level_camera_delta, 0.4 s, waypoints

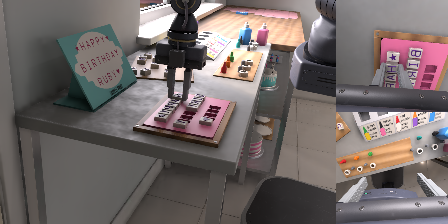R 327 52 1336, 0 100 0, 48 0 88, 110. L 44 291 806, 0 100 0, 95 0 -31, 25. Camera 322, 2 39 92, 100 -6 0

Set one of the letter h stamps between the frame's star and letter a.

R500500501500501500500 L500505500500500500491
